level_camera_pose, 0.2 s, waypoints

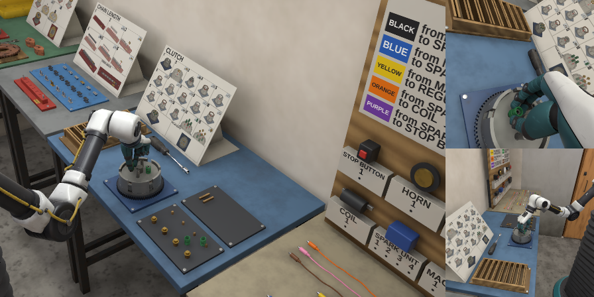R -222 899 1194, -2 100 -5, 10 5 99, 8, tips 15 36 124, 23 59 125, 6 58 126, -10 43 56, -22 42 51. Base. Camera 1852, 4 57 82, 100 -7 0
R445725548498600495510505599008t500500500i500500500m500500500r500500500l500500500 B500500500

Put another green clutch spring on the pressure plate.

R445726548498600495510505599005
